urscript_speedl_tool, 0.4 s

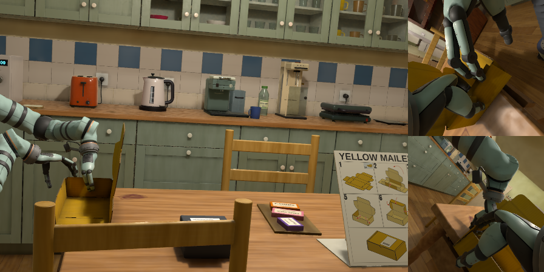R -434 396 1553, 36 91 19, 81 -41 41, 72, tips 13 -3 105, 18 81 106, 4 82 105. L -346 426 1575, 18 97 13, -17 -10 98, 3, tips 12 -30 103, 14 -46 103, 3 -47 103. Base. Camera 460, 1 14 99, 100 -8 0

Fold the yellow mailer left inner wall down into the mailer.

speedl(in_tool([0.001, -0.006, 0.025, 0.00, 0.00, 0.00]), a=5) # right
rq_move(28) # right
set_thumb([0.000, 0.000, 0.000]) # right
set_index([0.000, 0.000, 0.000]) # right
set_middle([0.000, -0.001, 0.004]) # right
speedl(in_tool([0.001, 0.000, -0.001, 0.00, 0.00, 0.00]), a=5) # left
rq_move(255) # left
set_thumb([0.000, 0.000, 0.000]) # left
set_index([0.000, 0.000, 0.000]) # left
set_middle([0.000, 0.000, 0.000]) # left
set_base([0.000, 0.000, 0.000])
